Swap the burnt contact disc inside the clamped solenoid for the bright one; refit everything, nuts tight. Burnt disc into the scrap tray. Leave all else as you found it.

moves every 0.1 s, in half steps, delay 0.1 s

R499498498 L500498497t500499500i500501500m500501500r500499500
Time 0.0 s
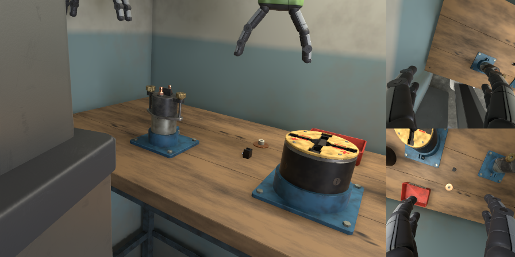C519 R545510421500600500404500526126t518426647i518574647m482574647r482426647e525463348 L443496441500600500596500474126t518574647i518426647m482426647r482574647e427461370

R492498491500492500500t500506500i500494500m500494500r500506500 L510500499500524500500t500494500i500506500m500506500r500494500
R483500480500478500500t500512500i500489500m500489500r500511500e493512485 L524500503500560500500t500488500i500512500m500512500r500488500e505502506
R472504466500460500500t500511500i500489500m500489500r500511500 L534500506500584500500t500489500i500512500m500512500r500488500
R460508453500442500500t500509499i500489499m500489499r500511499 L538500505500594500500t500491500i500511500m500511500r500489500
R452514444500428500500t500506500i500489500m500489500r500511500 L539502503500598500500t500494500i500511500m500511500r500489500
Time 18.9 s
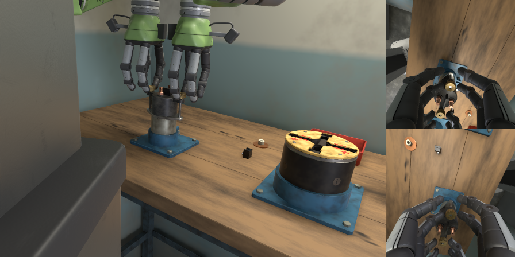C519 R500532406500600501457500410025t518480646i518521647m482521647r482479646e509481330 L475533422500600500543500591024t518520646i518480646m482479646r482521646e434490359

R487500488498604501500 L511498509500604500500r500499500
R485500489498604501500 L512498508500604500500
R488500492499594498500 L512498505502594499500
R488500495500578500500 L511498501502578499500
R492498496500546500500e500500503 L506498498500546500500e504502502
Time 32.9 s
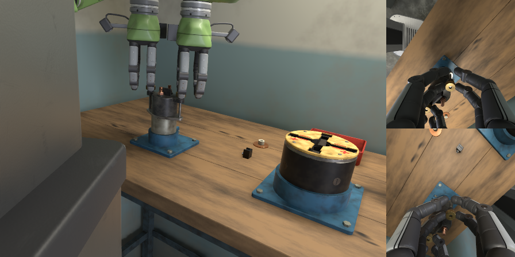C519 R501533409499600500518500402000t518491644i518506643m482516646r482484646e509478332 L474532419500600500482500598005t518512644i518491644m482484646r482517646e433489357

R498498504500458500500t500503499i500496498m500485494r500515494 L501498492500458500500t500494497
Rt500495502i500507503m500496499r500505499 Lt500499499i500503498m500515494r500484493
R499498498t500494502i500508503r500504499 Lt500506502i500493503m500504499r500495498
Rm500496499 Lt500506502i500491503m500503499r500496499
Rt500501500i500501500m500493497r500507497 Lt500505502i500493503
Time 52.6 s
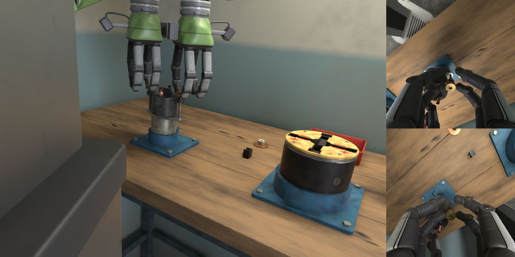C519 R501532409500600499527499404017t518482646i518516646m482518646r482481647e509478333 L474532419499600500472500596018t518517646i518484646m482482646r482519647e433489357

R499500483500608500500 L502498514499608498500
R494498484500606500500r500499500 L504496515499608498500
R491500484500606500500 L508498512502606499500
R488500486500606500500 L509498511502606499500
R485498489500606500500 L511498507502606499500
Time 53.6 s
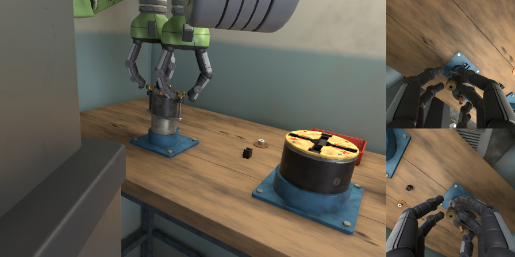C519 R497532404500600501400500493025t518480647i518521646m482521646r482479647e509487329 L478532425500600500600500507025t518520647i518480647m482479646r482521647e437491363

hold
R500500497500498500500t500503500i500497500m500498500r500503500 L499498496502498499500t500497500i500503500m500502500r500497500
R500500497500496500500t500505500i500495500m500496500r500505500 L497498497502496499500t500495500i500505500m500504500r500495500
R499500498500494500500t500505500m500496500r500505500 L499498498500494500500t500495500i500505500r500495500
R500498500500494500500t500505500i500495500m500496500r500505500 L499498498500494500500t500495500i500505500m500504500r500494500
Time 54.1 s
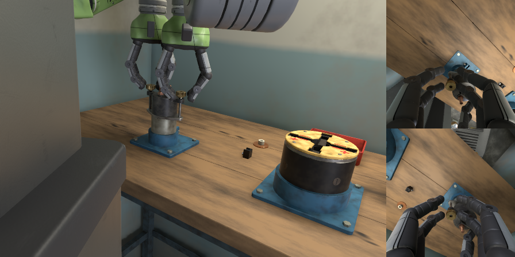C519 R497532403499600500400499493020t518482647i518519647m482520646r482481647e509487329 L478532424500600500600500507020t518518647i518482647m482481646r482519647e437492363

R502498499500488500500i500496500m500495500r500501500 L496500498500490500500m500504500r500500499
R502498499502478499500t500501499i500498499m500498499r500503499 L495500497500478500500t500498499i500504499m500504499r500495498
R507498502502446499500t500504498i500493497m500491497r500509497 L490500495500444500500t500495497i500509496m500510496r500489495
R511498504500412500500t500509496i500487494m500485493r500516493e501478502 L486498493500412500500t500490495i500515493m500516493r500481493e496496498
R512500505500398500500t500511495i500484492m500480491r500520491e501474504 L485498492500398500500t500489495i500516492m500519492r500479491e496500498
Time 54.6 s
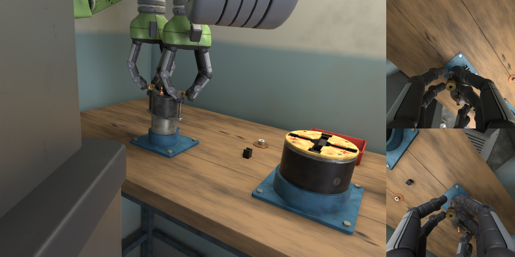C519 R498532404500600501405500470009t518487646i518513646m482518647r482483647e509486329 L477532424500600500595500531008t518512646i518488646m482484646r482517647e437491362

R512500508500396500500i500488494m500481492 L487498488501394502500t500493497i500511495m500518492
R509498511500394500500t500503499i500496498m500485494r500515494 L487498485501394502500t500497499i500505498m500514494r500484494
R506498510502394499500t500496502i500506503m500495499r500504499 L490498485500394500500t500504502i500495502m500504499r500494498
R503498513502394499500t500494502i500507503m500496499 L493498482500394500500t500506502i500493502m500503499r500495498
R500498513502396499500t500496502m500496499r500504499 L497498481500398500500t500505501i500494502m500503499
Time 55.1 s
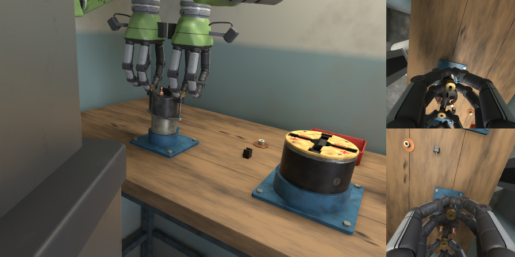C519 R500532407499600500473499404000t518492644i518506642m482517646r482484646e509480331 L474532421500600500527500596000t518508644i518495643m482484646r482516646e434491359

R499498511500408500500t500503499i500496499m500489496r500511496 L499498483500410500500t500497499i500503499m500511496r500487496
R498498510500426500500t500509496i500487494m500482492r500519492 L500498487500426500500t500490496i500513495m500518493r500480492
R498498504500458500500t500510495i500486494m500481492r500520491 L501498492499456498500t500490496i500514494m500519492r500479491
R499498498503486500500t500506497i500491495 Li500510495
Rt500499500i500501500m500491497r500510496 Lt500501500i500499500m500509496r500489496
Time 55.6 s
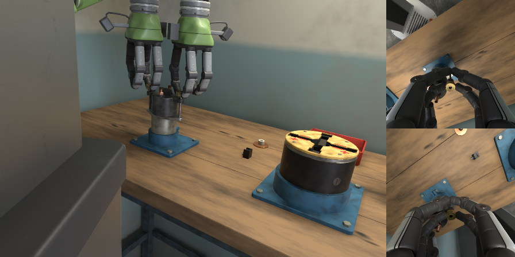C519 R500532410500600499545499411000t518493643i518505642m482516646r482484646e509476334 L474532418500600500455500589000t518507644i518495643m482484646r482516646e433489356

R500498497500500500500t500495502i500507503m500497499r500504499 Lt500505502i500493503m500503499r500495499
Rt500495502 Lt500505502
R499498498t500499501i500502501m500493498r500508498 Lt500502501i500498501m500507498r500492498
Rt500503499i500496498m500489496r500512496 Lt500497499i500505498m500511497r500488496
R500498497500506500500t500501499i500498499m500493497r500508497 L499500498500506500500t500499499i500502498m500508497r500492496
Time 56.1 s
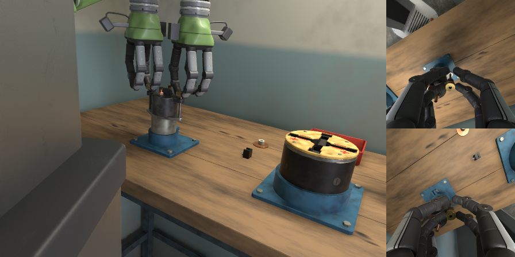C519 R500532410499600500546500411005t518489645i518510645m482517646r482483646e509476334 L474532418500600500454500589006t518512645i518490645m482483646r482517647e433489356

R500498494500518500500t500494501i500506501m500499499r500501499 L499500498500518500500t500505501i500493501m500501499r500499499
R501498489500552500500t500489502i500513503m500503500r500496500 L497498505500552500500t500511502i500486503m500496500r500504500
R503498485500588500500t500490502m500504501r500496500 L496498511500588500500r500504500
R500498482500604500500r500496500 L498498513500604500500m500496501
R496498483500606500500e501512489 L502498514500606500500e505502509
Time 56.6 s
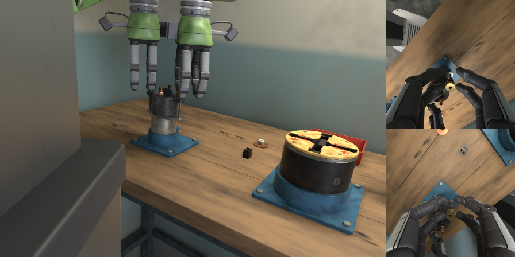C519 R501532408499600500509500400019t518482646i518517646m482519646r482481646e509478332 L474532420500600500491500600020t518519646i518483646m482481646r482519647e433490358

R494498484499606498500r500499500e500500494 L504498515500606500500m500499500e509504516
R491500484499608498500 L508500512500608500500
R487500488500608500500 L511498509502608499500
R485498489500606500500 L512496508502606499500
R485498492500596500500 L511498504502596499500
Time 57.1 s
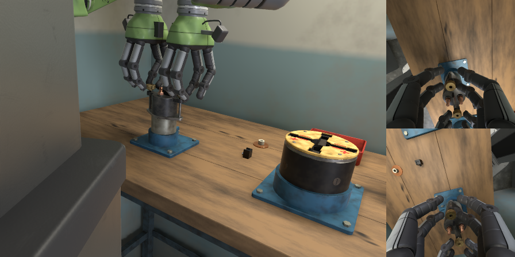C519 R499532405500600500420500440024t518479646i518520646m482521647r482479646e509482329 L476532423500600500580500560025t518521646i518480646m482479646r482521646e436491361

R488500495500580500500 L510498502500580500500
R492500496500546500500 L504498499500546500500
L502498499
hold
hold
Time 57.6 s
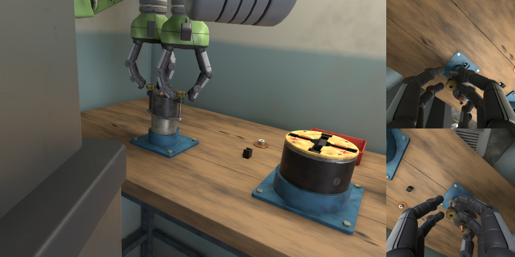C519 R497532404500600500400500494024t518479646i518520646m482521647r482479646e509485329 L478532425500600500600500506025t518521646i518480646m482479646r482521646e437491363

Rt500502500i500498500m500497500r500502500 Lt500498500i500502500m500502500r500498500
R500498497500496500500t500505500i500496500m500495500r500505500 L497500497500498500500t500495500i500504500m500505500r500495500
Rm500495500 L497500497500496500500i500505500
R500500497500494500500t500505500i500496500m500494500r500505500 L499498498500492500500t500495500i500505500m500505500r500495500
R500500497500488500500i500496500m500500499r500505500 L497498500500488500500t500499500i500502500m500502500r500499500
R502500499500478500500t500503499i500496499m500493498r500505498 L495498497500478500500t500497499i500504498m500506498r500494498
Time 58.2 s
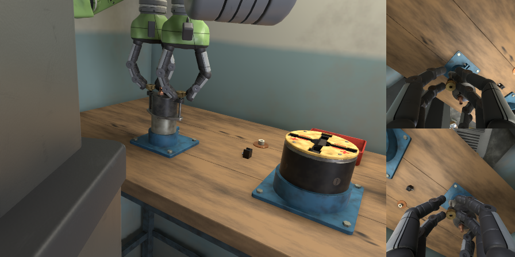C519 R497532403500600500400500490016t518484646i518516646m482518647r482483647e509485329 L478532424500600500600500510015t518515646i518484646m482483647r482518647e437491363

R507500502500446500500t500506497i500490496m500487495r500512495 L490498495500446500500t500493497i500510496m500512495r500487495
R511498504500412500500t500510495i500484493m500480492r500519492 L486500493501412502500t500489495i500517493m500519492r500480492
R512498505500398500500t500510496i500486493m500479491r500519492 L485498489501398502500t500490496i500514494m500519492r500480492
R511498509500394500500t500506497i500491496 L487498488502396499500t500495497r500481492
R508498512500394500500t500502499i500497499m500484493r500515494 L488498486500394500500t500502501i500498501m500509497r500490497
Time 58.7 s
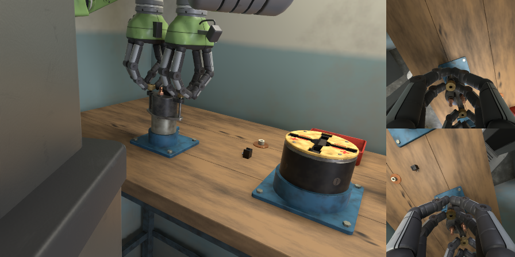C519 R499532404500600500423500436000t518493643i518505642m482516647r482484646e509482329 L476532423499600500577500564000t518508643i518495642m482485646r482517646e436491361

R506498513502394499500t500495502i500507503m500494498r500504499 L490498485500394500500t500506502i500492503m500503499r500496499e492496488
R502498514503394500500t500494502i500509503m500495498r500503499 L494498484500394500500e494500490
R499498514501398502500i500507503 L497498481500396500500t500502501i500497501m500506498r500493497
R498498513500410500500t500502499i500497499m500488496r500511496 L500500484500408500500t500494498i500508497m500514495r500485494
R496498508502426499500t500509496i500487494m500481492r500518492 L501500486500426500500t500490496i500514494m500519492r500480491
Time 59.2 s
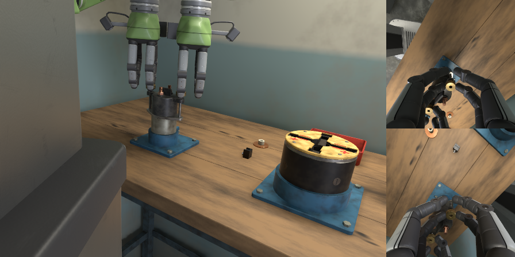C519 R501532409499600500512500401008t518488645i518512645m482517647r482483646e509477332 L474532419500600500488500599008t518513645i518489645m482484646r482518647e433490357

R495498504502456499500t500510496i500486493m500479491r500519492 L499498490500458500500i500512494
Rt500506497i500491495r500519492 Li500507496r500481492
Rt500501500i500497499m500484494r500515495 Lt500502501i500498501m500509497r500490497
Rt500495502i500507503m500494498r500505499 Lt500507502i500491503m500503499r500496499
Rt500493502i500509503m500496498r500503499
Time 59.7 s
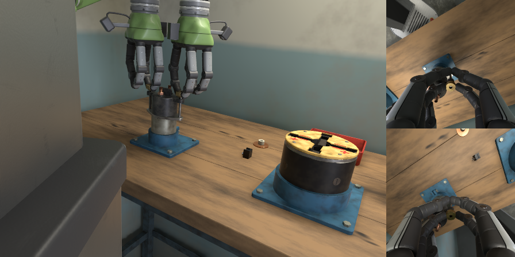C519 R500532410500600500546500411000t518493643i518505642m482516646r482484646e509475334 L475532418500600500454500589000t518508643i518495642m482485646r482517646e433489356

R499498498t500495502i500507503m500495499r500504499 Lt500502500i500497501m500506497r500493497
R499498498500504500500t500497501i500504501m500496498r500504498 L497500500499504498500t500499500i500499500m500506498
R500498497500508500500t500496501i500505501m500499499r500501499 L497500500499510498500t500502501i500497501m500502499r500497499
R501498492500534500500t500494501i500507501m500502500r500497500 L497498503500534500500t500507502i500492502m500497500r500502500
R501498486500572500500t500494501i500507501m500503500r500496500 L496498508500574500500t500508501i500491502m500496500r500503500
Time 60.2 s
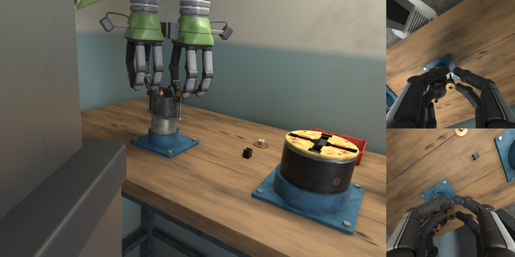C519 R500532410500600500543500410011t518486645i518513645m482517646r482483646e509475334 L475532418500600500457500590008t518513645i518489645m482484646r482517646e433489356

R501498483500598500500t500496501i500505501m500503500 L498498513500600500500m500496500r500503500
R499500483500606500500 L499498514500606500500t500503500r500502500
R496500483500608500500 L502498514500606500500
R493500482500608500500 L506498513502608499500
R490500485500606500500 L509498511502608499500
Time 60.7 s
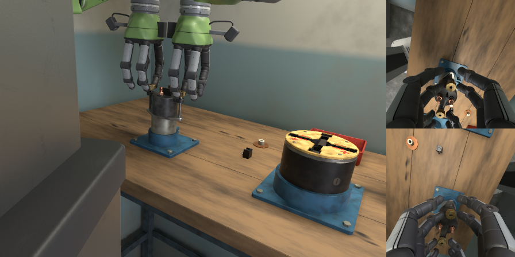C519 R500532406500600500459500409024t518480647i518520646m482521646r482479646e509480330 L474532422500600499541501591025t518521646i518480646m482479646r482521646e434490360

R487500488500606500500 L511498509500606500500
R484498490498600501500 L512498505500600500500
R485498495498590501500 L513498502502590499500
R489500496500564500500 L508500501502564499500
R495500497500530500500 L504498499502530499500
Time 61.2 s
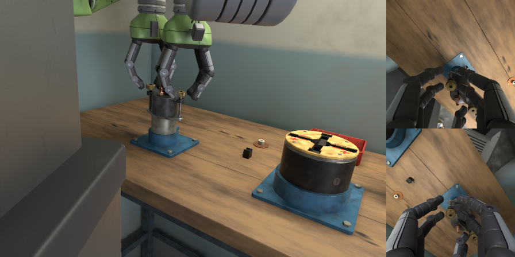C519 R497532404500600500402500481024t518480647i518520646m482521646r482479646e509486329 L478532424500600500598500519025t518521646i518480646m482479646r482521646e437490362

hold
L497498497500500500500
hold
hold
R499498498500498500500t500505500i500496500m500496500r500504500 L499500498500498500500t500496500i500505500m500504500r500495500
R499498498500496500500 L499500498500496500500
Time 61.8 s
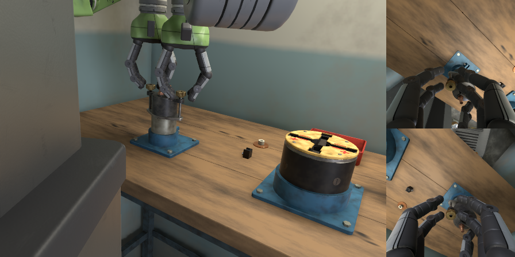C519 R497532403500600500400500494024t518480647i518520646m482521646r482479646e509486329 L478532425500600500600500506025t518521646i518480646m482479646r482521646e437491363

R500498497500496500500t500506500i500495500m500496500r500504500 L499500498500496500500t500496500m500504500
R502498499500494500500t500505500i500495500m500495500r500504500 L497498497500494500500t500496500i500505500m500504500r500500501
R502498499500488500500i500495500m500499500r500504500 L496498498500488500500t500496500m500499500r500501500
R502498499500478500500t500501500i500499500m500498500r500501500 L495500497500478500500t500496500m500499500
R506500500502450499500t500504498i500495498m500492497r500507498 L492498496500450500500t500498499i500504498m500505498r500493497
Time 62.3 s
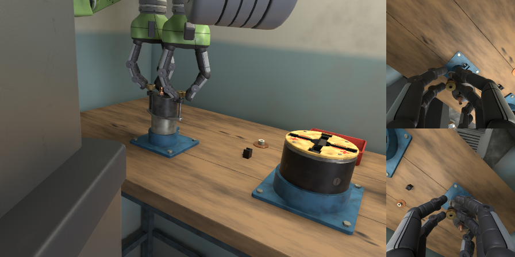C519 R497532404499600500401499488010t518487647i518514646m482518647r482483647e509486329 L478532425500600500599500512012t518515646i518486647m482483647r482519647e437490363

R511500504502420499500t500508496i500488495m500485494r500514494 L488498495500420500500t500494497i500511495m500513495r500485495e493504495
R512498505500406500500t500513493i500481491m500478490r500521490e501478504 L485498492500406500500t500488494i500519491m500522491r500477491e493508495
R511498507500402500500t500510495e501486504 L487498488500402500500i500517492m500522491r500476490e492502491
R508498509500402500500t500505498i500493496m500482493r500516493 L488498486501402502500
R506498510500404500500t500497501i500504501m500493498r500505498 L491500484501402502500t500499500i500502499m500513496r500486495
